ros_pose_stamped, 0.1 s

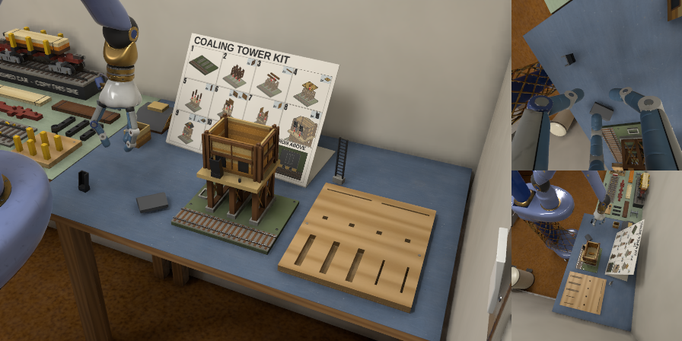R 450 -23 103, -19 2 -98, 61 -78 -13, 44, tips 0 -30 146, 26 15 146, -26 15 146. Base. Camera -381 -731 733, 76 33 -56, 41 -91 1
pose: {position: {x: 0.4500, y: -0.0233, z: 0.1030}, orientation: {x: -0.940, y: -0.327, z: 0.090, w: 0.040}}
gripper: {position: 0.0435}
thumb: {thumb_x: 0.0000, thumb_y: -0.0302, thumb_z: 0.1464}
index: {index_x: 0.0256, index_y: 0.0145, index_z: 0.1464}
middle: {middle_x: -0.0258, middle_y: 0.0146, middle_z: 0.1464}
base: {forward: 0.0000, left: 0.0000, turn_left: 0.000}

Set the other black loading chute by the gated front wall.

pose: {position: {x: 0.4499, y: -0.0232, z: 0.1030}, orientation: {x: -0.940, y: -0.327, z: 0.089, w: 0.039}}
gripper: {position: 0.0437}
index: {index_x: 0.0258, index_y: 0.0145, index_z: 0.1464}
middle: {middle_x: -0.0261, middle_y: 0.0147, middle_z: 0.1465}
base: {forward: 0.0247, left: 0.0099, turn_left: 0.000}
